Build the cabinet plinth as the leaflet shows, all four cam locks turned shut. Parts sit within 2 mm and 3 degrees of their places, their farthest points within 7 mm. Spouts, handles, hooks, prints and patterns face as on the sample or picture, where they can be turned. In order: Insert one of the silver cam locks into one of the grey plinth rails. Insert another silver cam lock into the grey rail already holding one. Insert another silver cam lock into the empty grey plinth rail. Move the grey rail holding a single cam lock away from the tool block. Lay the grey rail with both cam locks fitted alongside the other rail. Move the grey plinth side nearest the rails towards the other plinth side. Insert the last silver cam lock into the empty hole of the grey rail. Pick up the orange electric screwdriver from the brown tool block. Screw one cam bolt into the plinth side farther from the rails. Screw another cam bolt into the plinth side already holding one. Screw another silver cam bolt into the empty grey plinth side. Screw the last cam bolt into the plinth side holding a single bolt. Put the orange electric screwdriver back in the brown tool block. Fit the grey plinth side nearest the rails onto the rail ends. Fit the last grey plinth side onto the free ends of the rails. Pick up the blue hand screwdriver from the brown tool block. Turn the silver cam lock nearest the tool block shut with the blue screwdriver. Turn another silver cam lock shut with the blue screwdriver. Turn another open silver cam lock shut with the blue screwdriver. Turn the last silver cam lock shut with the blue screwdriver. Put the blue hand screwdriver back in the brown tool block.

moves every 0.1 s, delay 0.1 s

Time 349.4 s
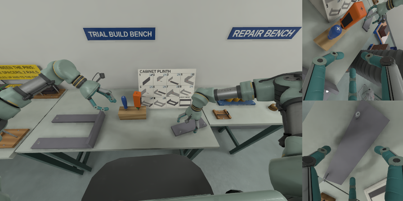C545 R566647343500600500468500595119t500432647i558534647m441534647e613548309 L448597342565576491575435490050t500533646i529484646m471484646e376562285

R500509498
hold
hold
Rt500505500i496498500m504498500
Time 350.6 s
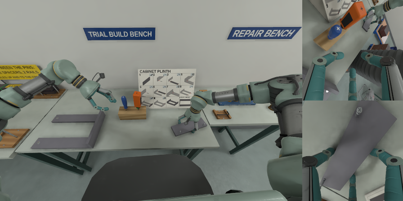C545 R566650343500600500468500595094t500441647i546527647m454527647e612550310 L448597342565576491575435490050t500533646i529484646m471484646e376562285

Rt500517498i485490497m515490497
Rt500520498i490490498m510490498
Rt500518498i494489498m507489498
Rm506488498
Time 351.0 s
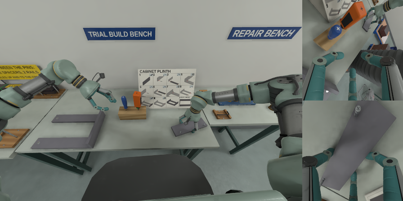C545 R566650343500600500469500595077t500443647i534524646m466524646e612550310 L448597342565576491575435490050t500533646i529484646m471484646e376562285

Ri495487498m506487498
hold
Rm505486498
hold
R500494499t500518499i496487498m504487498 L504499497501500500500
R500487499 L510500495503500500500
R500478499i497487498m503487498 L519502492506501499500
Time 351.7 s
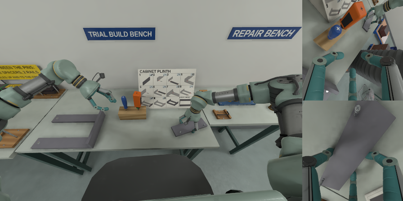C545 R566650343500600500469500595077t500442646i535523646m465522646e612550310 L448597342565576491575435489050t500533646i529484646m471484646e376562285

R499472498501499501500i489491497m511491497 L528504488509502498500
R493470496503497504500 L537508485511503497500
R485472494508494508500 L544510483513503496500
R473474490513489515500 L550513482513503495500
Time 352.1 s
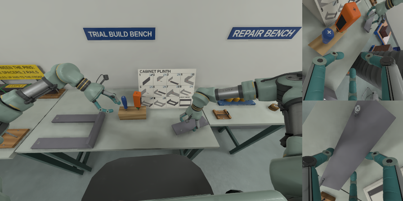C545 R565643343499600501468498595076t500442646i533523646m467523645e614545308 L455598339566575496574435483050t500533646i529484646m471484646e376565284

R460475486519483521500i493489498m507490498 L554516480512503494500
R448474481523476525500 L557518480508504494500
R438473477526470527500 L558519480503504496500
R432473474527466526500 L557520482498504499500
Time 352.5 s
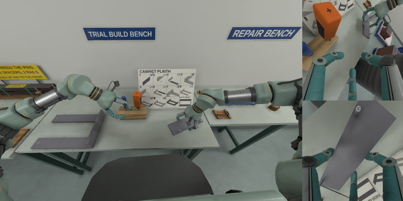C545 R551635340474595519453470583075t500442646i532523645m468523645e624547299 L474604334570571503569434471050t500533646i529484646m471484646e381574287

R428475471526462524500 L555520483494503503500
R428478469525461521500i494488498m506489498 L551519485490503506500
R431482468523462519500 L545516487488502508500
R441487470520468517500 L538513490488502509500
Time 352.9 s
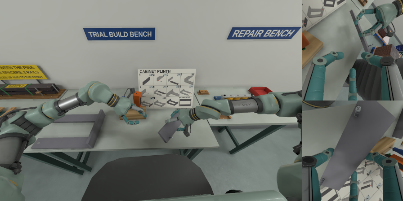C545 R531627333445579527439440552075t500442646i532523645m468523645e625553298 L490610329569573497569433472050t500533646i529483646m471484646e389578295

R455491474516475513500 L530509491489502509500
R470495481511484509500 L521506494491501507500
R484497488506491505500i494488498m505488498
R492498494
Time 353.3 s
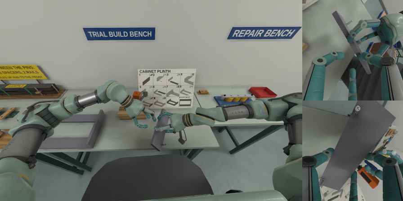C545 R514624324426564521439423520075t500442646i532523646m468523645e622560300 L500614326561578486575437479050t500533646i529483646m471484646e401577304

R497498497501499501500
L499499498
hold
hold
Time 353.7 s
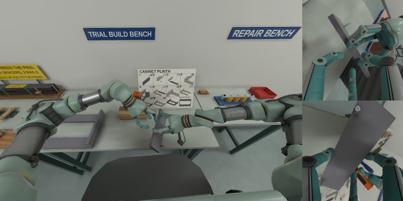C545 R512624323424562520440422516075t500442646i532523646m468522645e622561301 L502615326560578484576438481050t500533646i529483646m471484646e403577305

Ri495487498m505489498
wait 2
Ri495488498m504488499
hold
R498499499 L499499499
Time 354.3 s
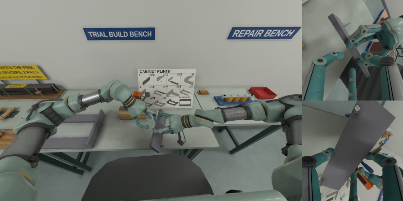C545 R513624323424562520440421516075t500442646i533522646m468522646e622561300 L502615326560578484576438481050t500533646i529483646m471484646e403577305

hold
Ri496488498m503489498
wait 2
Rt500518499i497488498m502489498 L503504498
L507509498499501500500
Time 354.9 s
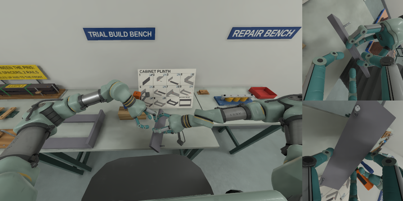C545 R512624323424562520440421516075t500441646i533522646m468522646e621562301 L501615326560578484576438481050t500533646i529483646m471484646e403577305

L512514497
L514516497
L515517496
L514517495
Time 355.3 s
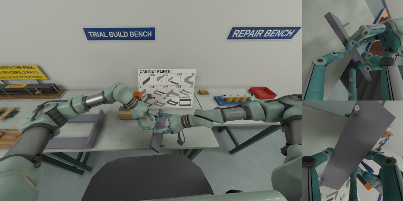C545 R512624323424562520440422516075t500441646i533522646m468521646e621562301 L505619325560578483576437480050t500533646i529483646m471484646e407580306

L513517494
L511515494
L508509496
hold
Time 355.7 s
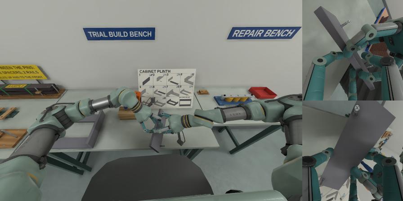C545 R512624323424562520440421516075t500441646i533522646m468521646e621562301 L509625324560578483576437481050t500533646i529483646m471484646e410584306

Rt500519499i497488498m502488498 L501501498
Lt500496500i497502500m503502500
Lt500488500i490506500m510506500
Lt500497499i495503499m505503499
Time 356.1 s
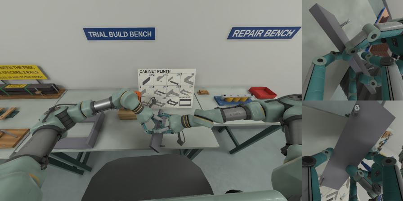C545 R512624323424562520440421516075t500441646i533521646m468521646e621562301 L510626324560578483576438480049t500533646i529484646m472484646e410584306

Lt500498500i498501500m502501500
Lt500496500i496502500m504502500
Lt500493499i493504498m507504498
Lt500498500i498501500m502501500
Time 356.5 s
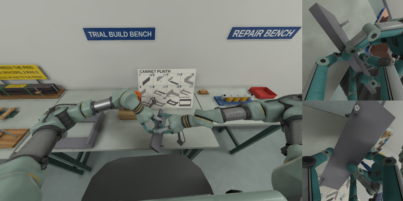C545 R512624323424562520440421516075t500441646i533521646m468521646e621562301 L510626324560578483576438480037t500527646i523487646m477487646e410584306

Lt500498499i497502499m503502499
Lt500493498i492505497m508505497
Lt500499500i498501500m502501500
Lt500494498i492504497m508504497
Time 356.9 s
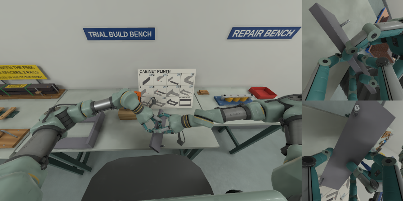C545 R512624323424562520440421516075t500441646i533521646m468521646e621562301 L510626324560578483576438481025t500521645i518490645m483490645e410584306

Lt500489495i489507494m512507494
Lt500487494i487509492m513509492
Lt500486494i489509494m511509494
Lt500486494i493509496m506509496
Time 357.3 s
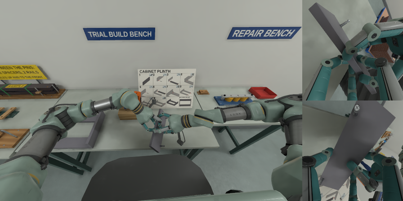C545 R512624323424562520440421516075t500441646i533521646m468521646e621562301 L510626324560578483576438481013t500519645i509492642m491492642e410584306

Li495509497
Lm504510496
Li496510496
hold
Lt500485493i496511496m504511496
hold
Rt500510500i498495499m502495499
Rt500501500i500500501m500500501 Lt500486493i497511495m503511495
Rt500499500i501501500m499501500
Rt500498500i503501500m497501500 Lt500485493i498511496m502511496
Rt500497500i504501500m496501500
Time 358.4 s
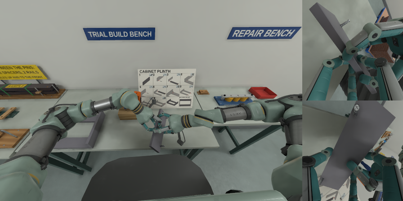C545 R512624323424562520440421516077t500439646i533522646m467522646e621562301 L510626324560578483576438481012t500519645i509493643m491493643e410584306

Rt500494500i512505500m488506500
Rt500486500i522511501m478511501 Li499511497m500511497
Rt500487500i521511500m478511500
Rt500495500i515507500
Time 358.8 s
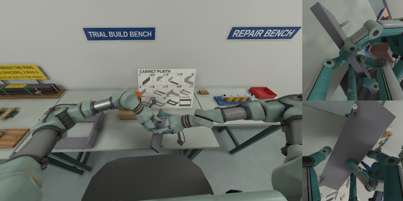C545 R512624323424562520440421516097t500432646i543527647m457527647e621562301 L510626324560578483576438481012t500520646i509493643m491493643e410584306

Rt500503500 Lt500486494i491507494m509507494
Rt500507501i503501500m497501500 L499498499
Rt500506500
hold
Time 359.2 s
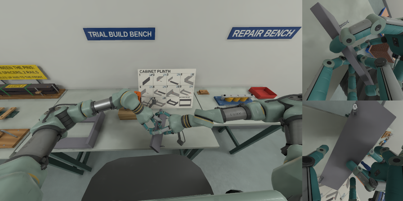C545 R512624323424562520440422516121t500428646i558534647m442534646e621562301 L510626324560578483576438480011t500520646i507493643m492493642e410584306

Rt500502500
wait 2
R505494497 L496498500
R511489495 L493498501
R517484494 L490498501
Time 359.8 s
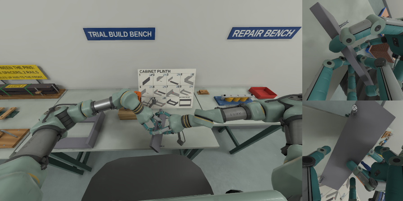C545 R512624323424562520440422516120t500432646i559534647m441534647e622561301 L510626324560578483576438480011t500519646i507492642m493492642e410584306

R521482493t500495500i504502500m496502500e514474486 L489499501
R522485494498504499500t500487500i511506500m489506500e515476485 L489499501
R523490496494509498500t500490501i512507500m489506500 L488499501
R523501500487520498500t500491500 L488498500
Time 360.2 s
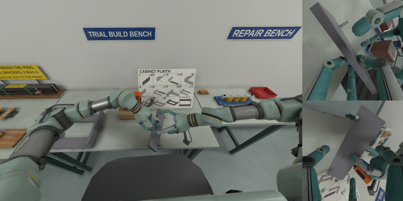C545 R520618322425562521440422518136t500424647i565538647m434538647e628553294 L506626325560578483576438480011t500519646i507492642m493492642e407583305

R524510505479529498500 L486497499501500498500
R526514507472538500500 L481495494502500495500
R529513508467542502500 L474494490503499492500
R531509506463545504500 L468492487504499490500
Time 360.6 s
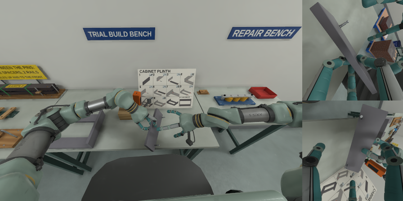C545 R527621323432568527447429547142t500418647i571541647m429541647e630556290 L503626325561577484575437480011t500519646i507492642m493492642e403584303

R532505505462544506500 L463492485505498489500
R530502504463541507500 L462491486506498489500
R526500503467537507500 L463492488507497490500
R520499502473529506500 L468493492507497493500
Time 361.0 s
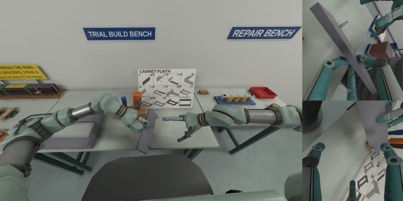C545 R538624325442576528484456588142t500418647i571541647m429541647e634557285 L493623321570571489568430478011t500519646i507492642m493492642e391586292

R514499501481521505500 L475495496505497496500
R509499501489513503500 L484496498503498498500
hold
R501499499498502500500
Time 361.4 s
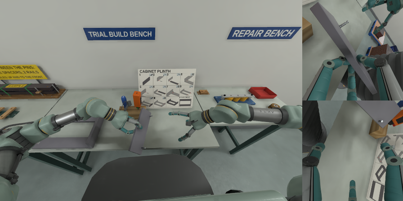C545 R543624327444580524512480597142t500418647i571541647m429541647e636557282 L484622320574567495564427476011t500519646i507492642m493492642e382586283

R500499499
hold
hold
hold
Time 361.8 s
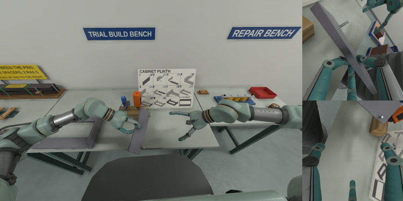C545 R544624327445580523514482597142t500418647i571541647m429541647e636557282 L483622320575566496564427475011t500519646i507492642m493492642e381586282

B500502501
B501508502
B502516504
R496498499 B503526506
B503534509
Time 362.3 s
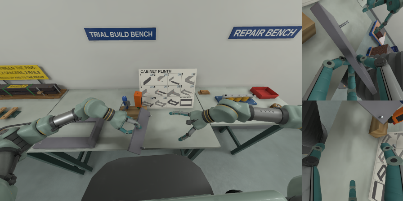C545 R543624327444580523514482597142t500418647i571541647m429541647e632557283 L482622320574567496564427475011t500519646i507492642m493492642e377586282

B504543511
B504549513
B505556514
B505561516
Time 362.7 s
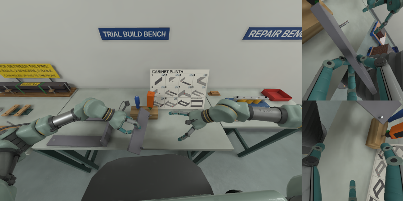C545 R543624327445580523514482597142t500418647i571541647m429541647e635557282 L482622320574567496564427476011t500519646i507492642m493492642e380586282

B506565517
B506568518
B506570518
B506571519
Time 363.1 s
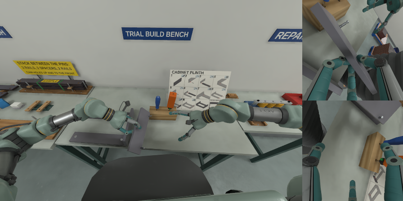C545 R543624327445580523514482597142t500418647i571541647m429541647e632557283 L483622320574567496564427475011t500519646i507492642m493492642e377586281

B506571519
B506570518
B505568517
B505564517
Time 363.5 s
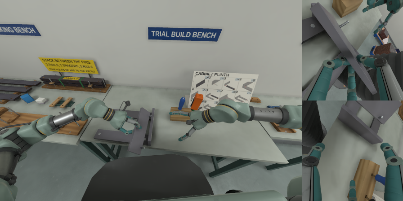C545 R544624326445580523514482597142t500418647i571541647m429541647e637557281 L483622320575566496564427475011t500519646i507492642m493492642e382586282

B505559516
B505553514
B504547512
B504540510
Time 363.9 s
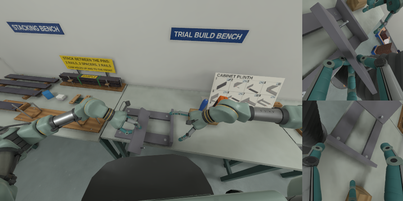C545 R544624326445580523514481597142t500418647i571541647m429541647e638557282 L484622320575566496563427475011t500519646i507492642m493492642e382586282

B503531508
B502523506
B501514504
hold
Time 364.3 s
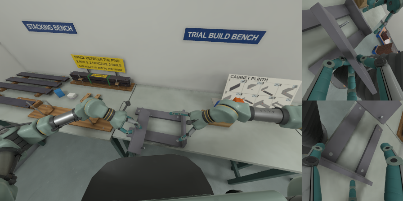C545 R544624326445580523514481597142t500418647i571541647m429541647e638557281 L484622320575566496563427475011t500519646i507492642m493492642e383586282

hold
R503499499499501501500 L502498500 B500500500
R506499500495505502500 L496499505502499503500
R508498501490511503500 L488501512503498506500
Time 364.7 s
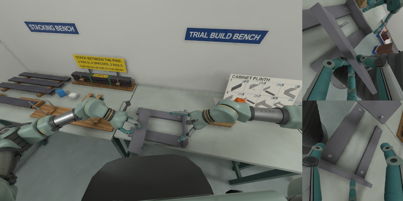C545 R544624327444580523515482597142t500418647i571541647m429541647e636557281 L483622320574567496564427475011t500519646i507492642m493492642e380586283

R516498502480521505500 L480502524504496513500
R523498503472531507500 L474504534504495520500
R529499504464539510500 L471505545502495528500
R530500505460544512500 L468507551500496534500
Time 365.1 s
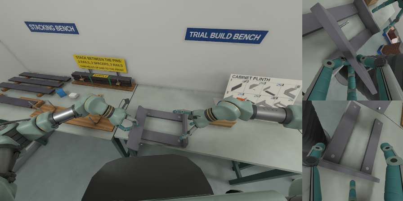C545 R549624327445581519533500594142t500418647i571541647m429541647e638556279 L479623326567575500572436475011t500519646i507492642m493492642e382582286

R528501506457547513500 L467508554498496537500
R524504507457548514500 L466508553498497537500
R517508509458548515500 L469508546497498533500
R510513510462547516500 L474509537498499528500
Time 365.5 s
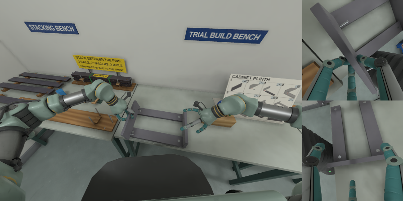C545 R557625329441580510570543557142t500418647i571541647m429541647e639557275 L467627343534594501592467479011t500519646i507492642m493492642e391569299

R503517510469542515500e498509503 L481512524498499520500
R498520509476534514500 L488515514499499513500
R496521506485523510500 L493518506
R496520504492513506500 L497518502
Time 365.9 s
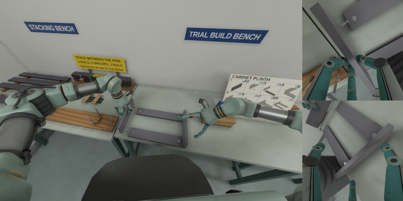C545 R559631333432572512572569495142t500418647i571541647m429541647e639561275 L459632353508600499598492481011t500519646i507492642m493492642e402563308

R497514501497506502500 L499513499
L499506499
R499502499
hold
